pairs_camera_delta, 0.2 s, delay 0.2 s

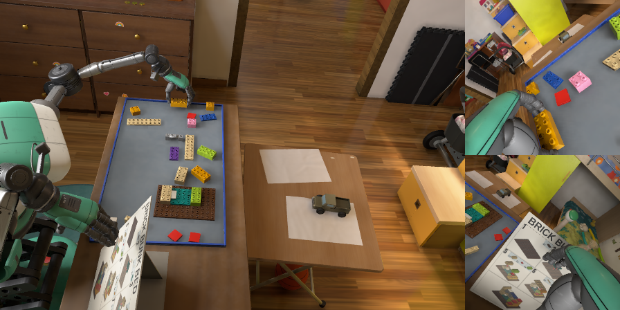R -329 171 893, -12 70 71, 99 6 10, 96, tips 15 -12 123, 21 106 124, 4 106 125, -13 107 122, -28 104 102. L -216 -218 1594, -12 70 70, -99 -5 -12, 59, tips 15 -10 124, 23 -84 126, 7 -84 126, -10 -40 59, -21 -40 54. Base. Camera 1821, 11 -70 -71

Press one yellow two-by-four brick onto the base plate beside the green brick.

R: position x=+0 y=+0 z=+0 | L: position x=+4 y=-2 z=-12 rotation rx=+0.1 ry=+1.3 rz=+0.8 grip=-14 thumb thumb_x=+0 thumb_y=-17 thumb_z=-2 index index_x=-1 index_y=+8 index_z=+0 middle middle_x=+0 middle_y=+9 middle_z=-1 ring ring_x=-1 ring_y=-1 ring_z=-2 little little_x=+0 little_y=-1 little_z=-2 | base forward=+0 left=+0 turn_left=+0.0
